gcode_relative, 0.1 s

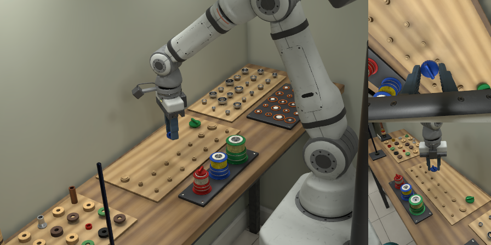R 516 25 103, 1 0 -100, 79 -61 1, 32. Camera -362 1234 994, 49 -71 -50, -84 -53 -7

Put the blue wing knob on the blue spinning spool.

G91 G1 X-17.7 Y0.5 Z3.6 A0.1 B0.1 C12.5 S27.8
